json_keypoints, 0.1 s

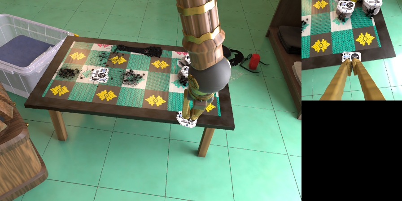R 745 -531 77, 31 31 -90, 70 -71 0, 1. Camera 237 -897 737, 47 53 -71, 78 -63 4
{"arm": {"points": [708.3, -567.5, 185.4, 738.1, -523.5, 77.3, 752.6, -538.3, 77.3]}}

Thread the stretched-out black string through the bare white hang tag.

{"arm": {"points": [709.7, -567.0, 182.0, 738.1, -521.6, 73.9, 755.4, -539.2, 73.8]}}
